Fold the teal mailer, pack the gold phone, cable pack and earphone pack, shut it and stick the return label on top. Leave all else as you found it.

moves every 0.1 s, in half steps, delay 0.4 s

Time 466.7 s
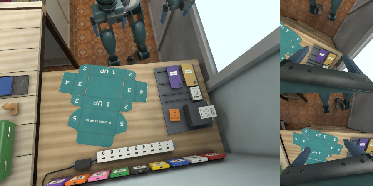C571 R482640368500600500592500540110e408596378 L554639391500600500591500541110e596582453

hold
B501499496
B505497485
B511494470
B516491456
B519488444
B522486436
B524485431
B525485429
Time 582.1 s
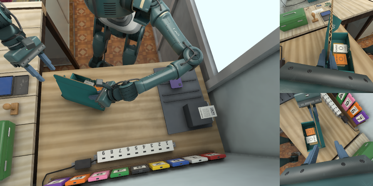C571 R425643316533586461469471410050e369600403 L460673304423563508533528590008e567638337

R511556485503502508500
R511552487501502508500
R511546489501502506470
R509528493500502504500
R502510498
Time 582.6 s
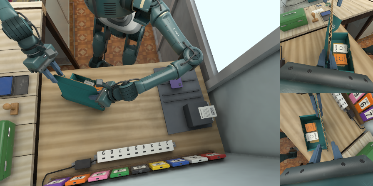C571 R429656316523591465473471408030e373600399 L460673304423563508533528590008e567638337

hold
hold
hold
hold
hold
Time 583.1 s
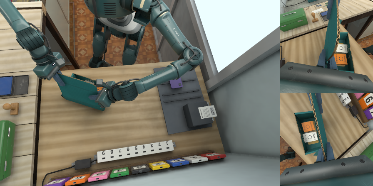C571 R431664314519592465473471408003e377602394 L460673304423563508533528590008e567638337

L502500504500500500525
L503502508
R500502498500500500500 L503504512
R500506498 L503504512
R494506503500502500500 L499502506
R487506509500506500500 L494500503502502502500
R479504514500508500500 L492500501502504502500
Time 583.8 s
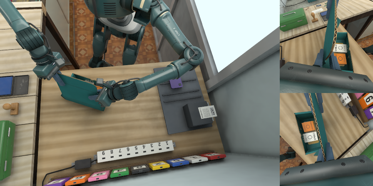C571 R431664314519592465473471408003e377602394 L461673305423563508533529590024e567638338

R478502518500510500500 L492500499502504502500
R479502516500508500500 L492500497502502502500
R487502511500506500500 L492498497502502502467
R495502507 L496498496502500500500
R496502502 L497498494
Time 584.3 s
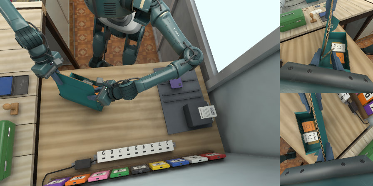C571 R428665316517592464468471410003e375602396 L460674306423563510534528590033e567638338

L497500492
L497500490
L497500492
hold
hold
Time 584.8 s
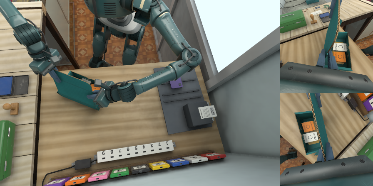C571 R426665319517592464466471411003e373601399 L458673305422562512535527590007e565638337

hold
R500500500500500500500
hold
hold
hold
R500500500500500500523
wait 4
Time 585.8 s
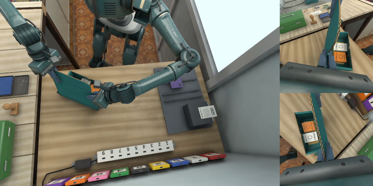C571 R426665318516592464465471411003e373601399 L458673304422562513536527589006e564639336

hold
R496492504
R487474513
R472462525
R451466535
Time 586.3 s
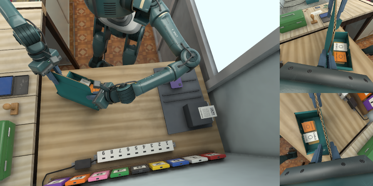C571 R426665318516592464465471411026e373601399 L458673303422562512535526590006e564638336

R448478545500502500474
R474492561496502504500
R507504572493502509500
R533514571491502511500e499468532
R548530554493504513500e520466502
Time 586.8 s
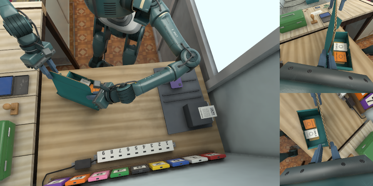C571 R419659323516592464465471411026e368599405 L458673304422562512535527590006e564638336

R556554517499504514500e548478455
R557570484504506516500
R555574468506508516500
R551574465507506513500
R545576465507506511500
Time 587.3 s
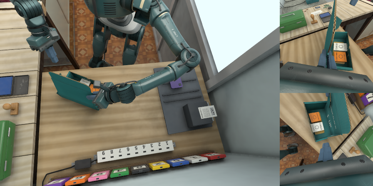C571 R422661340508590457465462414000e365592415 L458673304422562512535526590006e564638336

R535576468507504509500
R522572474509504507500
R510568477509502505500e536540462
R504564481508502501500
R503556486506502501500 L500502500
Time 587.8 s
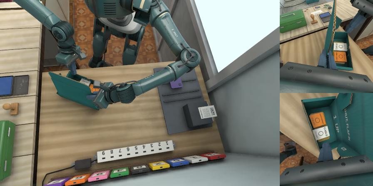C571 R437681333494592462466463414000e384596393 L458673304423562512535526590006e564638336

R501542492
R502528498
hold
R500502500
hold
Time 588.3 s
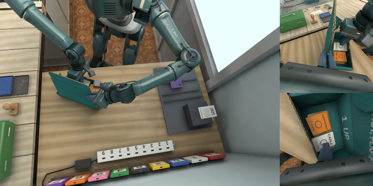C571 R440699328489595470465468412000e394607383 L458673304423562512535526590006e564638336

hold
R498502498
R497502494496500500500
R495502488492500503500
R494502484490500503500
R492502483490500503500
R492502485492500503500
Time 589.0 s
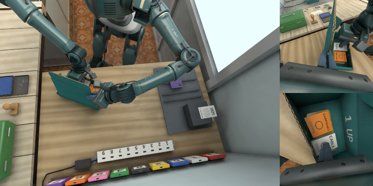C571 R440703328489595470465468412000e395610382 L458673304422562512535527590006e564638336

R497502490496500502500
R500502496
hold
hold
R501478506498496500500
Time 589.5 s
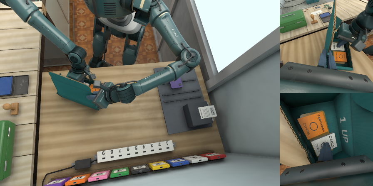C571 R439702324486592463466460415000e395609381 L458673304422562512535527590006e564638336

R504450516498492500500
R503422526498494496500
R501406534497496492540e468436543
R501398534497496490540e467436552
R503396530497496490540
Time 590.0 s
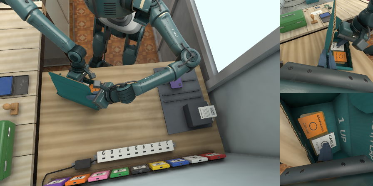C571 R439699324487591461468459415000e395608382 L458673304422562512535526590006e564638336

R502396520499496490540
R501394510501496490538
R499392506501496488500
R498392500499496488500e476476541
R498400484499496486500e485484528
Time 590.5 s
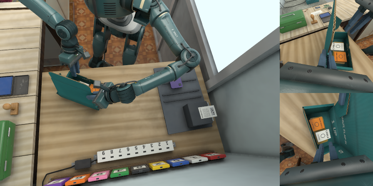C571 R439672333495591458469458415022e386592394 L458673304422562512535527590006e564639336

R500410464498494484500
R501442432498492482500
R502474403496492480500
R501492389496492482500
R503498391496492482500
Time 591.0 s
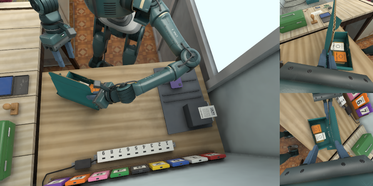C571 R439644331507590457467462414055e379586405 L458673304422562512535527590006e564639336

R513516406496492484500
R521534428495494488500
R528550459
R533558491 L500502500498500500500
R534548535e489494509 L500504504492500503500
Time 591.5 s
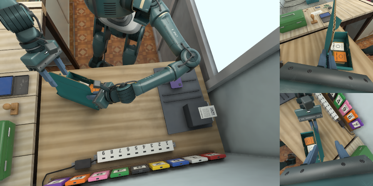C571 R439638305526586457467466412055e383596394 L458673304422562512535526590006e564638336

R531534569 L503506508488500505500
R523528568 L503506510486500505500
R517530549502500500500 L503506508486500505500
R514534537 L503506506486498505500
R512540535 L502504504484496506500
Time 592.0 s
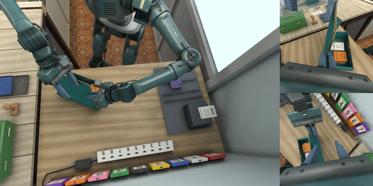C571 R448650303530584455468465412055e387603388 L458673304422561510535530589006e565639336

R511548531 L502504504485496508500
R509552527 L502504504485496508500
R509556527 L503504506483498508500
R509558529 L505506508481498510500
R506560523502500502500 L505506508479496512500
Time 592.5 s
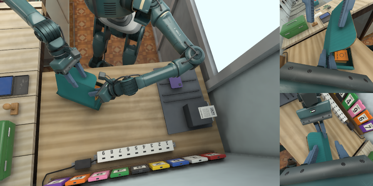C571 R452657315530584455468464412054e382600392 L459675308419559502535545582006e570639340

R504560516 L505508508479496512500
R500554504e509512487 L505508508479498510500
R498546496 L505508510481498510500
R495540492 L503510512481500510500
R495534492 L503510512483502508500
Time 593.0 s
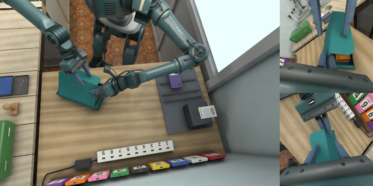C571 R454670322530584455468465412055e381602392 L460678311415552490530563572006e575640344

R495520492 L501506510490502505500
hold
R497502494
hold
R497502492
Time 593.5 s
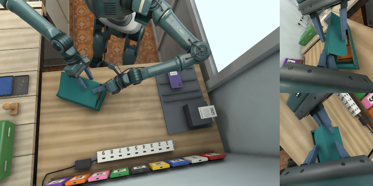C571 R454680322531585456468466412056e382605390 L461680313412542480524578558006e579641347

R496506484498498500500 L499502506498502500500
R498512476498494500500 L501504508492502503500
R500514482 L501510510486500505500
R501514494 L499514514482500506500
R502514500 L500516516480502506500
R502514502 L500518516481502508500
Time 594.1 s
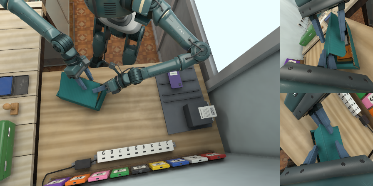C571 R454681321531585456469466411056e382606389 L461681313411542480524579557006e579642348

R502514504 L499520514479502508500
R503512506 L501520512480502506500
R500508502 L501514508488502503500
hold
hold
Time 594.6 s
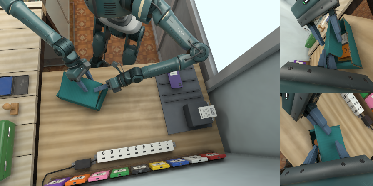C571 R454685321532585457471466411056e382609388 L462683315409532473519588543006e581648352

R497498494500500502497
R497496494500500502496
hold
R500496500498500500505
R504486518498498500500
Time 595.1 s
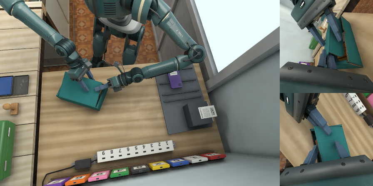C571 R455687322532584457470466411056e382610388 L462686316408526471516593534006e582655355

R510480535498496500500 L500504502502500500513
R507486527
R503504514e502492502 L500504502
R500508504
R502508502502500500500 L502500502500500498497
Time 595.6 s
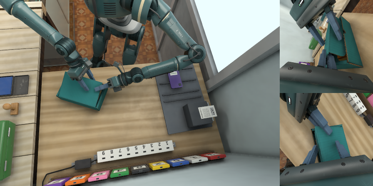C571 R455686324532585457472466411058e382608388 L462686316408526471516593534006e582655355

R502508502 L519492506
R500506502 L539484510500500500500
L548480513
L547484507500498500540
R500510504 L549490469503486494540
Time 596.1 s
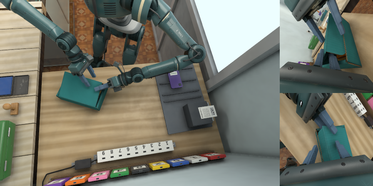C571 R456685327532584457472464411058e381606389 L462686316408527471516592534016e582655355

R501518506 L551496429509474489540
R501526508 L553500410511468487540
R501528506 L555498408511468485540
R501528506 L562498413513468487540
R500526504 L566496417513466489540
